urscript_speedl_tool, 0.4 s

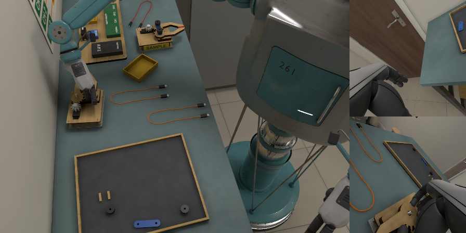R -277 759 627, -1 100 1, 44 2 -90, 26, tips 15 19 107, 16 75 107, 6 45 63. L 317 664 196, 0 100 0, 62 0 79, 96, tips 15 12 123, 21 -106 124, 4 -106 125. Base. Camera 814, 0 81 58, 100 0 0

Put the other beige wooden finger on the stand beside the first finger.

speedl(in_tool([0.000, 0.000, 0.008, 0.00, 0.00, 0.00]), a=5) # right
rq_move(228) # right
set_thumb([0.000, 0.000, 0.000]) # right
set_index([0.000, 0.000, 0.000]) # right
set_middle([0.000, 0.000, 0.000]) # right
speedl(in_tool([0.000, 0.000, 0.000, 0.00, 0.00, 0.00]), a=5) # left
rq_move(0) # left
set_thumb([0.000, 0.000, 0.000]) # left
set_index([0.000, 0.000, 0.000]) # left
set_middle([0.000, 0.000, 0.000]) # left
set_base([0.000, 0.000, 0.000])
